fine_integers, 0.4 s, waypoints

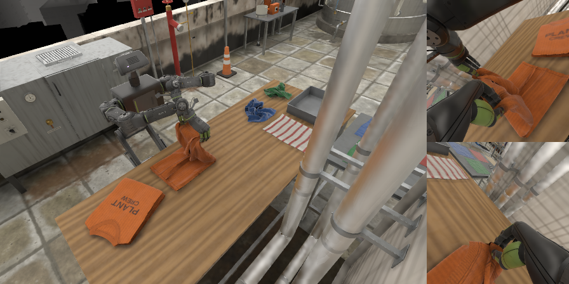R 611 44 235, 1 -1 -100, 96 29 1, 1, tips 16 41 123, 21 57 125, 4 56 125, -13 52 122, -28 53 110. L 411 46 235, 0 0 -100, -95 30 0, 1, tips 16 -42 123, 20 -60 126, 4 -58 125, -13 -53 122, -28 -55 110. Base. Camera 1362 -583 1113, -53 50 -68, 71 71 -4
61081,4386,23466,18701,25128,-1,66,1644,4096,12281,2120,5730,12545,401,5595,12497,-1272,5229,12199,-2786,5317,10962,41077,4557,23466,18587,-25312,6,146,1613,-4234,12260,2043,-5999,12573,390,-5761,12510,-1259,-5271,12177,-2805,-5455,10956,0,0,0

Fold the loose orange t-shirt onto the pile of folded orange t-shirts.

61144,-11,20116,18693,25205,-182,0,1921,6655,11035,1995,4049,11844,414,4893,12174,-1212,5227,12204,-2779,5312,10962,40958,181,20064,18441,-25345,108,0,1828,-6700,11028,1986,-4164,11854,403,-4975,12146,-1259,-5263,12178,-2791,-5546,10958,0,11,0
